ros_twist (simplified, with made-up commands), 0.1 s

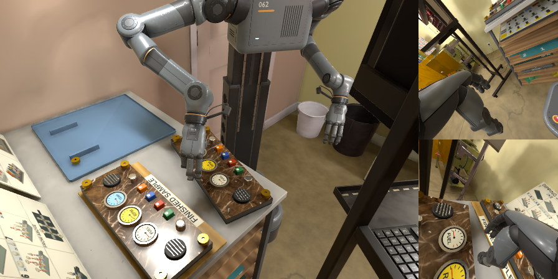R 471 -373 968, 0 -1 -100, 92 -39 1, 45, tips 16 16 123, 26 77 125, 6 77 125, -13 40 66. L 252 250 842, 0 -1 -100, -87 50 0, 80, tips 17 2 123, 28 -94 124, 6 -95 125, -17 -96 121. Base. Camera 1066 -492 1533, -77 20 -60, 24 97 1

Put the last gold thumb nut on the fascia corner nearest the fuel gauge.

right_twist: {linear: {x: -0.085, y: -0.155, z: -0.003}, angular: {x: 0.01, y: -0.01, z: -0.14}}
right_gripper: {position: 0.045}
right_thumb: {thumb_x: 0.000, thumb_y: 0.000, thumb_z: 0.000}
right_index: {index_x: 0.000, index_y: 0.000, index_z: 0.000}
right_middle: {middle_x: 0.000, middle_y: 0.000, middle_z: 0.000}
right_ring: {ring_x: 0.000, ring_y: 0.000, ring_z: 0.000}
left_twist: {linear: {x: 0.000, y: 0.000, z: 0.000}, angular: {x: 0.00, y: 0.00, z: 0.00}}
left_gripper: {position: 0.080}
left_thumb: {thumb_x: 0.000, thumb_y: 0.000, thumb_z: 0.000}
left_index: {index_x: 0.000, index_y: 0.000, index_z: 0.000}
left_middle: {middle_x: 0.000, middle_y: 0.000, middle_z: 0.000}
left_ring: {ring_x: 0.000, ring_y: 0.000, ring_z: 0.000}
cmd_vel: {linear: {x: 0.000, y: 0.000}, angular: {z: 0.00}}
